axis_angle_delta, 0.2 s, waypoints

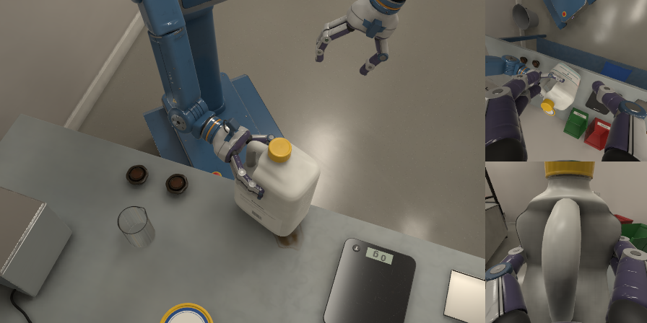R 699 -72 1085, 85 50 -13, 52 -85 10, 111, tips 0 -62 146, 12 67 148, -12 65 147. L 621 121 1262, -10 -35 -93, 55 76 -34, 80, tips 0 49 145, 12 -48 147, -12 -48 147. Camera 1166 -308 2036, -47 17 -87, 41 91 -5

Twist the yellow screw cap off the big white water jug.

right position: -1.4 2.6 0.6; rotation: -0.01 -0.11 0.99 9.5; gripper: 9.6; thumb: 0.0 3.9 -0.1; index: 0.0 -3.0 0.4; middle: 0.0 -3.4 0.2
left position: -0.3 -0.3 0.2; rotation: 0.41 -0.36 -0.84 11.9; gripper: 8.0; thumb: 0.0 0.0 0.0; index: 0.0 0.0 0.0; middle: 0.0 0.0 0.0
